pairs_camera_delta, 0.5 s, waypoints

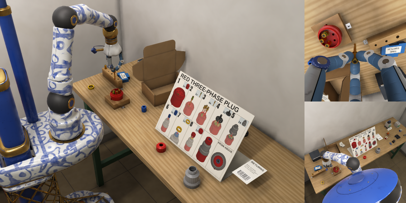R -195 -170 1848, 2 80 60, 30 -58 76, 7, tips 0 -12 146, 10 4 146, -10 5 146. Base. Camera 1980, -2 -80 -59

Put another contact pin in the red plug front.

position x=+15 y=+30 z=-39 rotation rx=-0.7 ry=+0.0 rz=+0.0 grip=-7 thumb thumb_x=+0 thumb_y=+9 thumb_z=-5 index index_x=-13 index_y=-7 index_z=-8 middle middle_x=+14 middle_y=-8 middle_z=-8 | base forward=+0 left=+0 turn_left=+0.0
